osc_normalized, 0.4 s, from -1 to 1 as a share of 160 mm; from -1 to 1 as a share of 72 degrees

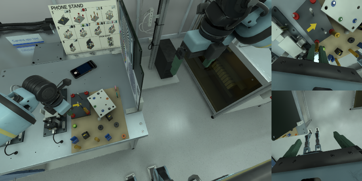R 393 -179 349, 0 0 -100, 0 -100 0, 110. L 479 298 84, -1 0 -100, -80 -60 1, 14. Base. Camera 195 80 655, 46 -18 -87, -30 -95 4

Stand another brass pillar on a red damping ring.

[0.000, 0.000, 0.000, 0.000, 0.000, 0.000, -1.00, -0.001, 0.001, -0.067, 0.000, 0.000, 0.000, 0.86, 0.000, 0.000, 0.000]
